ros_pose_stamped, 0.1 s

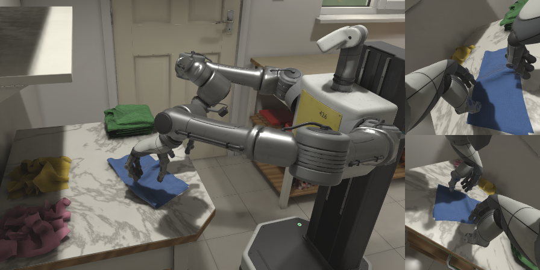R 580 -45 870, 2 0 -100, 100 0 2, 34, tips 14 26 134, 25 76 135, 6 76 136, -11 76 131. L 695 44 863, 3 -1 -100, -85 52 -3, 46, tips 13 -18 134, 25 -80 136, 6 -79 135, -11 -80 132. Base. Camera 841 865 1457, -30 -82 -49, -95 32 5
right_pose: {position: {x: 0.5801, y: -0.0446, z: 0.8698}, orientation: {x: 0.708, y: 0.706, z: 0.007, w: 0.007}}
right_gripper: {position: 0.0342}
right_thumb: {thumb_x: 0.0145, thumb_y: 0.0257, thumb_z: 0.1341}
right_index: {index_x: 0.0247, index_y: 0.0764, index_z: 0.1350}
right_middle: {middle_x: 0.0062, middle_y: 0.0758, middle_z: 0.1355}
right_ring: {ring_x: -0.0111, ring_y: 0.0765, ring_z: 0.1314}
left_pose: {position: {x: 0.6952, y: 0.0438, z: 0.8625}, orientation: {x: -0.489, y: 0.872, z: -0.012, w: 0.008}}
left_gripper: {position: 0.0456}
left_thumb: {thumb_x: 0.0132, thumb_y: -0.0178, thumb_z: 0.1342}
left_index: {index_x: 0.0246, index_y: -0.0797, index_z: 0.1356}
left_middle: {middle_x: 0.0062, middle_y: -0.0795, middle_z: 0.1355}
left_ring: {ring_x: -0.0113, ring_y: -0.0797, ring_z: 0.1316}
base: {forward: 0.0000, left: 0.0000, turn_left: 0.000}

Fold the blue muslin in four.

right_pose: {position: {x: 0.5881, y: -0.0209, z: 0.8666}, orientation: {x: 0.737, y: 0.676, z: 0.009, w: 0.013}}
right_gripper: {position: 0.0340}
right_thumb: {thumb_x: 0.0142, thumb_y: 0.0263, thumb_z: 0.1337}
right_index: {index_x: 0.0247, index_y: 0.0772, index_z: 0.1350}
right_middle: {middle_x: 0.0062, middle_y: 0.0760, middle_z: 0.1356}
right_ring: {ring_x: -0.0111, ring_y: 0.0763, ring_z: 0.1314}
left_pose: {position: {x: 0.6959, y: 0.0584, z: 0.8618}, orientation: {x: -0.468, y: 0.884, z: -0.017, w: 0.005}}
left_gripper: {position: 0.0378}
left_thumb: {thumb_x: 0.0142, thumb_y: -0.0229, thumb_z: 0.1342}
left_index: {index_x: 0.0246, index_y: -0.0761, index_z: 0.1356}
left_middle: {middle_x: 0.0062, middle_y: -0.0766, middle_z: 0.1355}
left_ring: {ring_x: -0.0113, ring_y: -0.0780, ring_z: 0.1316}
